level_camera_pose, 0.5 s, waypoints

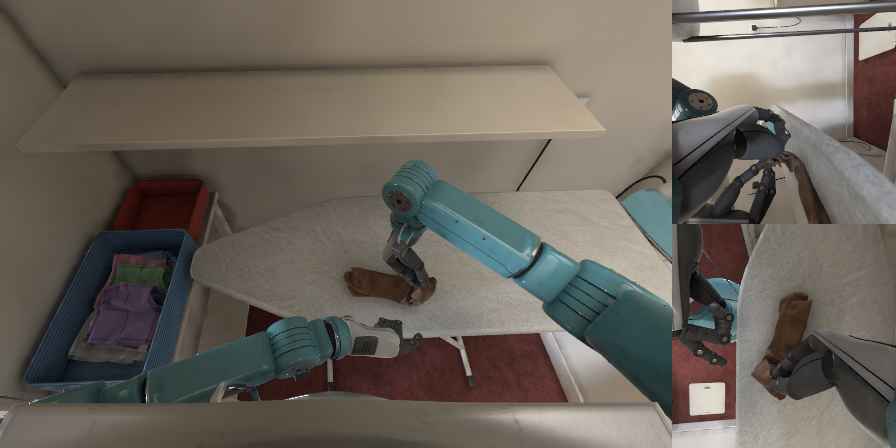R 167 548 252, 59 65 -48, -51 76 41, 0, tips 15 37 125, 21 51 126, 4 49 125. L 102 585 189, 38 64 67, -91 13 39, 0, tips 32 -78 94, 29 -110 121, 5 -40 64. Base. Head 0 54. Camera 1503, 0 81 58, 100 0 0
R542637313559565452449576541000t500500500i500500500m500500500 L525646297538564567409513539000t500500500i500500500m500500500 B500500500 E500500

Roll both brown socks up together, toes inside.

R540637314562561451452579537000t504533484i498478489m501490495 L525647297538564567409513539000m500501500
